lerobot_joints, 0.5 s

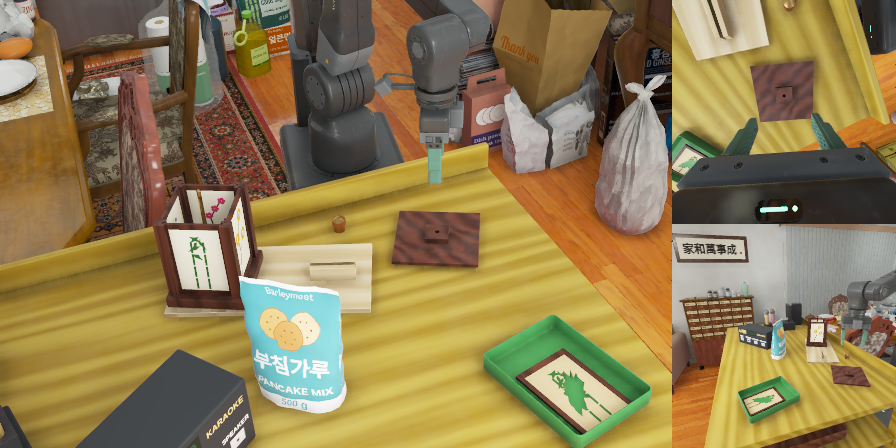R joints -23 19 88 1 73 -50, 462 118 1045, 0 0 -100, -96 30 0, 75. Torso joints 414. Camera 1731 -189 1906, -80 8 -60, 15 99 -8
{"j1.pos": -23.2, "j2.pos": 19.1, "j3.pos": 88.4, "j4.pos": 0.5, "j5.pos": 72.8, "j6.pos": -49.8, "grip.pos": 68, "t1.pos": 413.7}

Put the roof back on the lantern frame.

{"j1.pos": -23.4, "j2.pos": 24.1, "j3.pos": 94.8, "j4.pos": 0.6, "j5.pos": 61.4, "j6.pos": -49.2, "grip.pos": 68, "t1.pos": 413.8}
